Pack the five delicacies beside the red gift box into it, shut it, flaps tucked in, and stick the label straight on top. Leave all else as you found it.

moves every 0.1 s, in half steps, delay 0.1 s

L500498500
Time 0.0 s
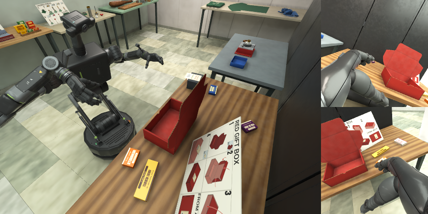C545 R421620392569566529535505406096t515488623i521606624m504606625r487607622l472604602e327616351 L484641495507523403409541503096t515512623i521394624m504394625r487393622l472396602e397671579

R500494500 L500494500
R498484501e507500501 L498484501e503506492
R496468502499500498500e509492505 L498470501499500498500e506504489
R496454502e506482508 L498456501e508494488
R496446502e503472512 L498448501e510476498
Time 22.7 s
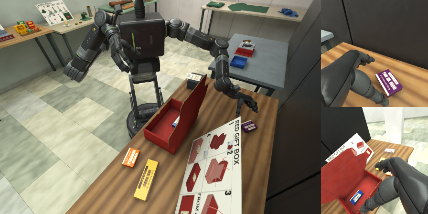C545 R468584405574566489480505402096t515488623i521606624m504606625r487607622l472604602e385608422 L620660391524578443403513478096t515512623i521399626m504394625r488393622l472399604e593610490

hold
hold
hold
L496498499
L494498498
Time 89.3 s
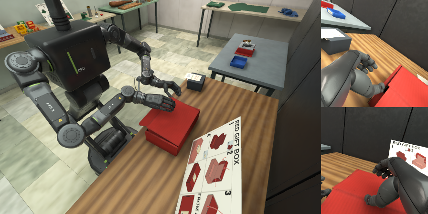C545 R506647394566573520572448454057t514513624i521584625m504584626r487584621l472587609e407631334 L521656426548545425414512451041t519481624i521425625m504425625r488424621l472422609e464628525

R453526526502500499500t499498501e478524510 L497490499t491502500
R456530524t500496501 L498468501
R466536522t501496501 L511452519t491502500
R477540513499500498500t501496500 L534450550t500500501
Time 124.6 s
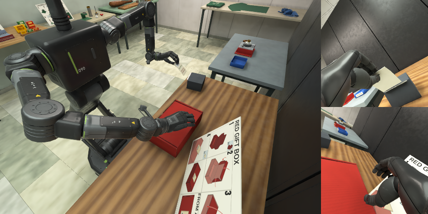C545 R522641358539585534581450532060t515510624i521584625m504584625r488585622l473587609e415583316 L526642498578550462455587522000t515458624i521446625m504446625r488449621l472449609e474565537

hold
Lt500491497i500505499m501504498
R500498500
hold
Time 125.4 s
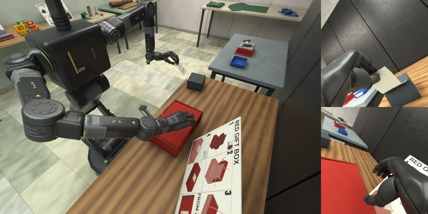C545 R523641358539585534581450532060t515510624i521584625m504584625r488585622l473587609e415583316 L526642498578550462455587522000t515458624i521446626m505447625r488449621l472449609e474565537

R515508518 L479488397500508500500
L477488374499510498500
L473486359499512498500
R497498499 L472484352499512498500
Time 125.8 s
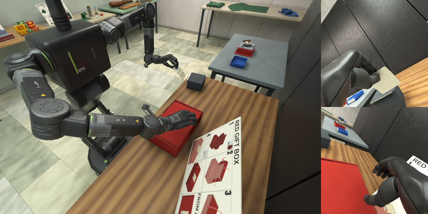C545 R525642361539585534581450532060t515510624i521584625m504584625r488585622l473587609e418584319 L523640479576549459457587524000t515458624i521446626m505447625r488449621l472449609e473567538

L472484352499512498500
L475486353499512498500
L476486352499512498500
L478486352499512498500
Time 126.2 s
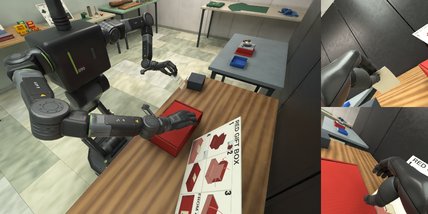C545 R525642361539585534581450532060t515510624i521584625m504584625r488585622l473587609e418585319 L518638448574548453460588527000t515458624i521446626m505447625r488449621l472449609e469590541

R497498499 L478488352499510498500
L479488349500510500500
L482488350500510500500
L484488349500510500500e511628394
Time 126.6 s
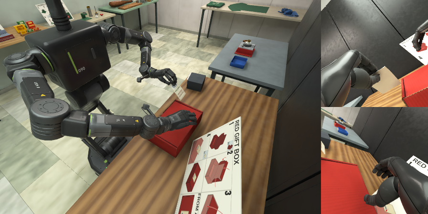C545 R525642361539585534581450532060t515510624i521584625m504584625r488585622l473587609e418585319 L515636424572548449461588529000t515458624i521446626m505447625r488449621l472449609e466613535

L484492355499510498500e517606382
L486492359499508498500e520586376
L488494363500508500500
L488496369500506500500
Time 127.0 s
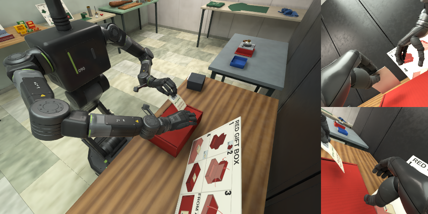C545 R525642361539585534581450532060t515510624i521584625m504584625r488585622l473587609e418584319 L513634395569547445464588530000t515458624i521446626m505447625r488449621l472449609e470637508

L488512382500506500500
L487532405e497536411
L483550448500504500500
L479560488
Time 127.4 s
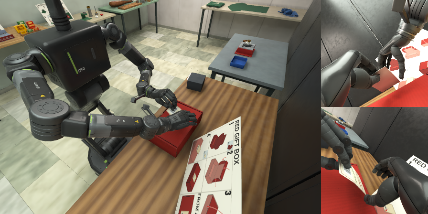C545 R525642361539585534581450532060t515510624i521584625m504584625r488585622l473587609e418584319 L511637377568547443465588531000t515458624i521446626m505447625r488449621l472449609e470644493

R498496501499500498500 L477560513
L477552517
R498498501 L482544513
L484538509
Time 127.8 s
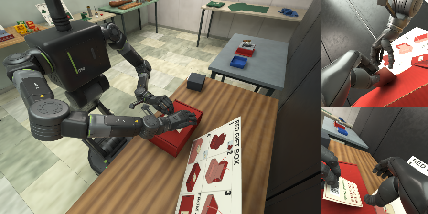C545 R525642361540585534580450532060t515510624i521584625m504584625r488585622l473587609e418585318 L507649379567547443465588531000t515458624i521446626m505447625r488449621l472449609e464647493

L491524504
L495510502
hold
hold
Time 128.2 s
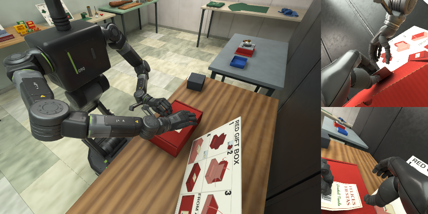C545 R525642361540585534580450532060t515510624i521584625m504584625r488585622l473587609e418585318 L506652379567547442465588531000t515458624i521446626m505447625r488449621l472449609e463648494

hold
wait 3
L499496503
hold
hold
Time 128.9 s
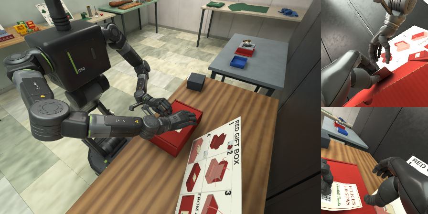C545 R525642361540585534580450532060t515510624i521584625m504584625r488585622l473587609e418585318 L506652379567547443465588531000t515458624i521446626m505447625r488449621l472449609e463648494

hold
R508508512 L499500498502500499500
R517518523 L500500496
R520528530 L502500495502502499500
R518528525500502500500 L503500497
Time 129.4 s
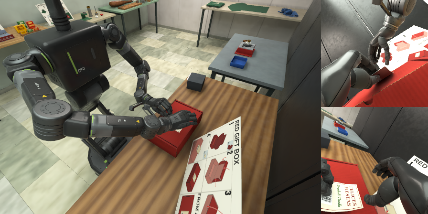C545 R527644363540585534580450532060t515510624i521584625m504584625r488585622l473587609e421588321 L506653379567547443465588532000t515458624i521446626m505447625r488449621l472449609e463648493

R509528516
R503526507 L497498499
R497524503
R498522501
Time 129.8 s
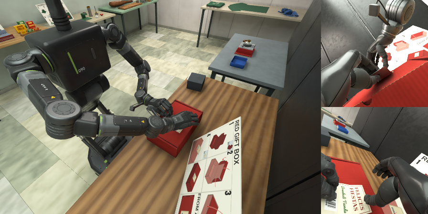C545 R529649366540585534581450531060t515510624i521584625m504584625r488585622l473587609e422591324 L507653379567547442466588533000t515458624i521446626m505447625r488449621l472449609e464648493

Rt500499500 Lt501492497i500506497
R498512501
hold
Rt498495500
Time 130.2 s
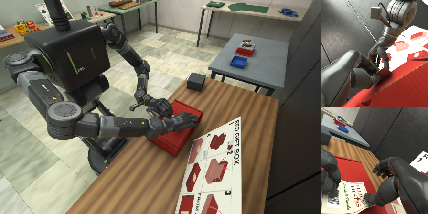C545 R529651366540585534581450531056t516513624i521584625m504584625r488585622l473587609e422593324 L507653378567547443466588533000t516458624i521446625m505447625r488449621l472449609e464648493

Rt498494500
Rt498493500 Lt500496498i500503499m500501499
Rt497493501 Lt499500500i499500500m500501500
Rt497492501 Lt500501500i500499500m500499500r500499500l500499500
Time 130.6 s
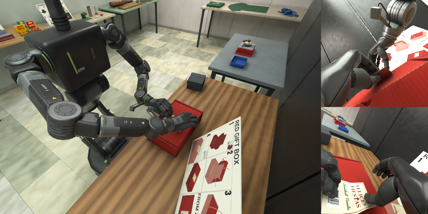C545 R529651366539585534581450531057t516513624i521584625m504584625r488585622l473587609e422592324 L507653378567547443466588533000t516459624i522446625m505447624r488449621l472449609e464648493

Rt497492500 Lt500501500i500498500m500498500r500498500l500498500
Rt497491500 Lt500502500i501497500m500497500r500497500l500497500
Rt497490500 Lt500503500i500496500m500496500r500496500l500496500
Rt497490500 Lt500509499i500493500m500493500r500491500l500491500
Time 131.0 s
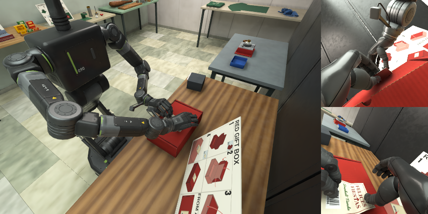C545 R529651366539585534581450531057t516512625i521584625m504584625r488585622l473587609e422592324 L507653378567547443466588533000t516460624i522445625m505445625r488447621l472447609e463648493

Rt497490499 Lt499510499r500492501
Rt497489499 Lt499509499r500494501l500493500
Lt498505500m499498501r500497501l500495500
Rt496489499 L495496504
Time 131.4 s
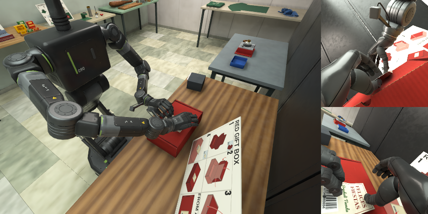C545 R529651366539585534581450531058t516511624i521584625m504584625r488585622l473587609e422592324 L507653378567547442466588533017t516470624i522438625m505439625r488439621l472438609e464648493

Rt496488499 L489498509t498502500
L483498512t498501500e500496513
L480498514t498500500
Rt496489500 L477496517t498500500
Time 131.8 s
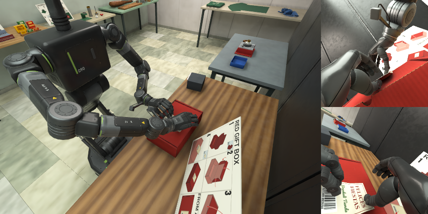C545 R529651366539585534581450531059t516510624i521584625m504584625r488585622l473587609e423592324 L506653379567547443466588532019t515471624i522438625m504438625r488437622l472435609e463647494

L474496521t499499500
Rt494490500 L467492524t499498500
Rt494492499 L462484526t500498500
Rt494492499 L467472524t501498500
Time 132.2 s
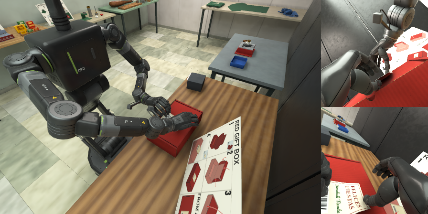C545 R529650366539586534581450531061t516509625i521584625m504584625r488585622l473587609e423592324 L501652383567547442466588532018t514471624i522438625m504438625r488437622l472435609e461647498

L477464517
L488466508
L495480502
hold
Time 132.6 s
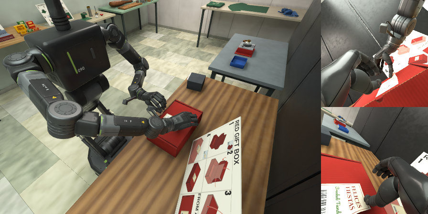C545 R529650367539586534581450531060t515509624i521584625m504584625r488585622l473587609e423592324 L496646386567547443466588533017t514469624i522438625m504438625r488437622l472435609e461646501

Rt496492500
hold
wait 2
Rt496492499 L503500497
L505500496
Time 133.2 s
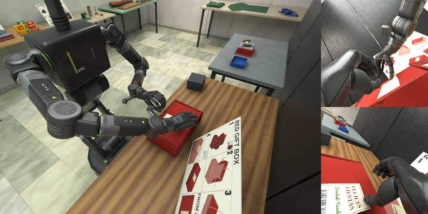C545 R529650366539586534581450531060t515509625i521584625m504584625r488585622l473587609e423592324 L496646386567547442466588533016t515469624i522438625m504438625r488437622l472435609e461646501

hold
hold
Rt496493499
hold
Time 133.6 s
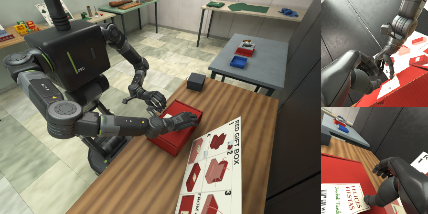C545 R529650366539586534581450531060t515509624i521584625m504584625r488585622l473587609e423592324 L497646386567547442466588532016t515469624i522438625m504438625r488437622l472435609e461646501

L503500497
L520500486501498502500
Rt496494500 L543500474502494505500e521500468
L566500461504492509500e531498453
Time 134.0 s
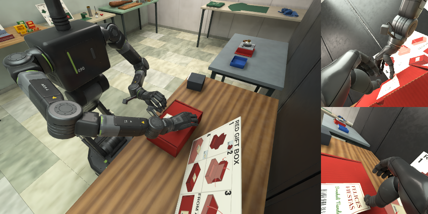C545 R529651366539586534581450531060t515509624i521584625m504584625r488585622l473587609e423592324 L498646385567547443465588533016t515469624i522438625m504438625r488437622l472435609e461647500

L576502454507492510500
Rt496495500 L578506453507492510500
L570510457506492508500
L552520470503494507500
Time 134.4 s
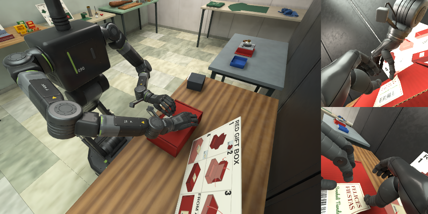C545 R529651366539586534581450531060t515509624i521584625m504584625r488585622l473587609e422592324 L511647378567553448459585534016t515469624i522438625m504438625r488437622l472435609e467646490

L529530482502496504500
L507534497
L494528505e494504505
Rt495495500 L479516516
